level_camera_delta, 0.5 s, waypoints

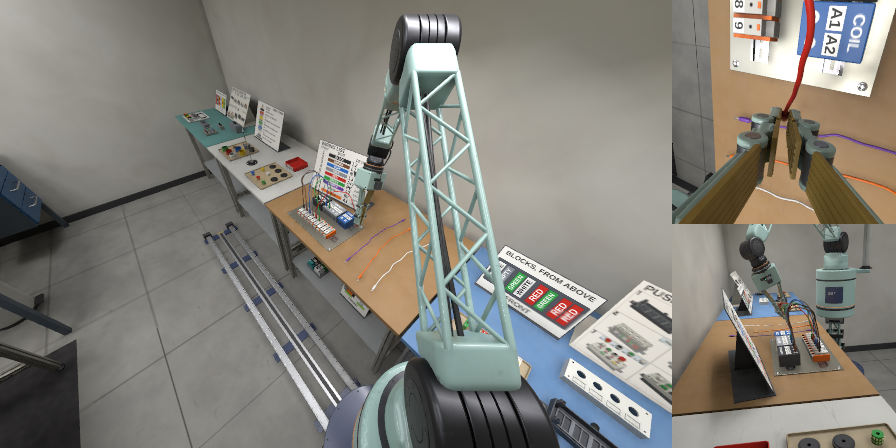R 110 733 788, -21 91 -35, 72 39 58, 8. Base. Head -20 44. Camera 861, 0 70 72, 100 0 0

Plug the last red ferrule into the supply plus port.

R435426571567515525492 B500500500
